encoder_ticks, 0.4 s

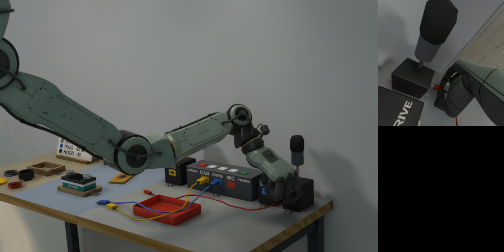R joints -6 45 56 -36 -89 81, 800 -47 35, 9 2 -100, 23 -97 0, 0, tips 23 42 128, 26 67 131, 8 54 75, -14 52 66. Torso joints 636. Base. Camera -159 -1366 649, 45 86 -23, 88 -47 -6
1985,2556,2680,1638,1030,2971,0,23,42,128,26,67,131,8,54,75,-14,52,66,636,0,0,2048

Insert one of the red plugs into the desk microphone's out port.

1982,2571,2651,1637,1041,2982,1,23,50,125,27,57,125,8,54,75,-14,53,66,636,0,0,2048
